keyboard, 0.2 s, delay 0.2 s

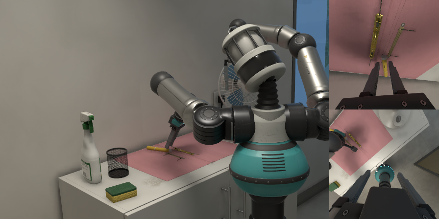R 273 355 1672, 0 100 0, 100 0 -5, 80. L -13 627 1807, -40 89 21, -46 0 -89, 26. Camera 665, -1 25 97, 100 5 0

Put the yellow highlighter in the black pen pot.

L> a2 f3 w1
